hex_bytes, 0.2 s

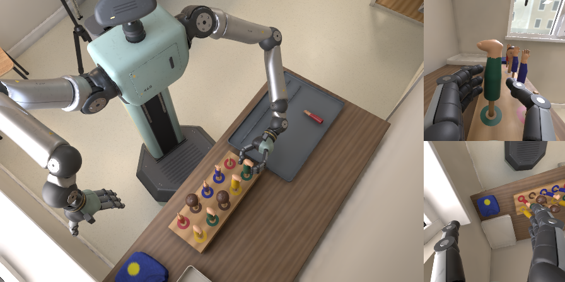R -404 992 249, 0 100 0, 77 0 64, 126, tips 0 -75 145, 23 74 147, 0 74 147, -23 74 147. L 61 1318 528, -60 -1 -80, -80 3 60, 42, tips 0 31 145, 23 -28 147, 0 -29 147, -23 -29 147. Base. Camera 1454, -6 90 44, 100 6 0

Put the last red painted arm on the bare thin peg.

8008008008008008000008008008008008008008008008008008008008007F97BF7F17EE815A738008008008007F08018007F08008007F0800800800800
